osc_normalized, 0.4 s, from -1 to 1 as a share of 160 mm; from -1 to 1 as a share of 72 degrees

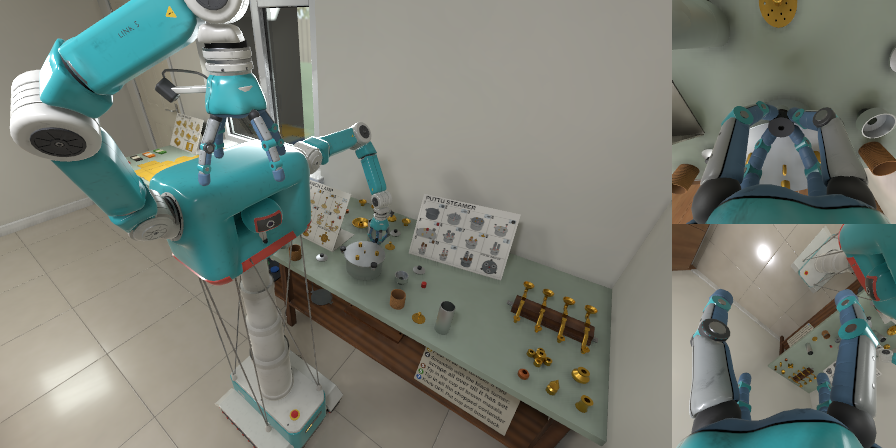R 364 -210 787, 0 0 -100, 0 100 0, 126, tips 0 -73 123, 72 0 123, 0 72 123, -72 0 123. L 191 557 112, 0 0 -100, 77 63 0, 20, tips 0 14 123, 18 0 123, 0 -19 123, -15 0 122. Base. Camera 753 -483 970, -51 66 -55, 79 61 0

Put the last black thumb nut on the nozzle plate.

[0.000, 0.000, 0.000, 0.000, 0.000, 0.000, -1.00, 0.000, 0.000, 0.000, 0.000, 0.000, 0.000, 0.000, 0.000, 0.000, 0.000, 0.000, 0.000, -0.009, -0.009, 0.000, 0.009, 0.002, -0.678, 0.91, 0.000, 0.000, 0.000, 0.000, 0.000, 0.000, 0.000, 0.000, 0.000, -0.001, 0.000, 0.000, 0.000, 0.000, 0.000]
